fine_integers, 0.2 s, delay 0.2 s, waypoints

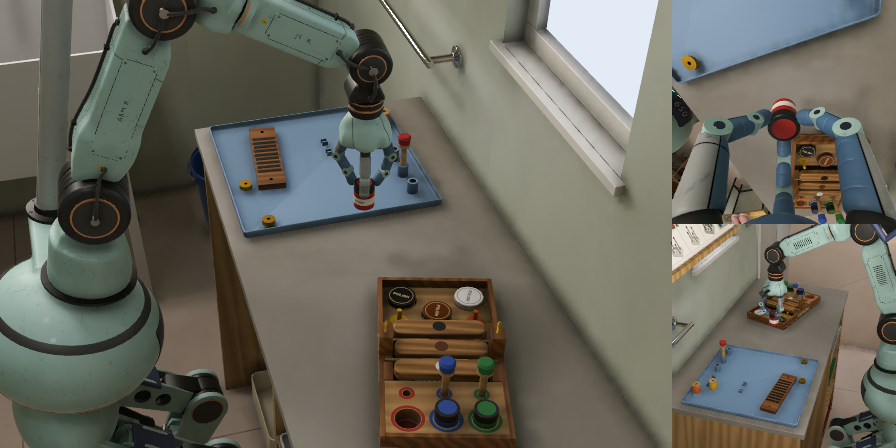R 430 -35 148, 0 1 -100, 66 -75 0, 32, tips 0 -24 146, 20 12 146, -21 12 146. Base. Camera -55 -1416 1189, 24 75 -61, 95 -30 0
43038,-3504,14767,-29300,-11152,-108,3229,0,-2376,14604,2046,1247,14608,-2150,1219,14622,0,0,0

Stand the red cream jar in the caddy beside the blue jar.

40469,-18418,15767,-29200,-11679,21,1770,0,-1379,14180,686,587,14007,-710,465,13997,12,-3,0
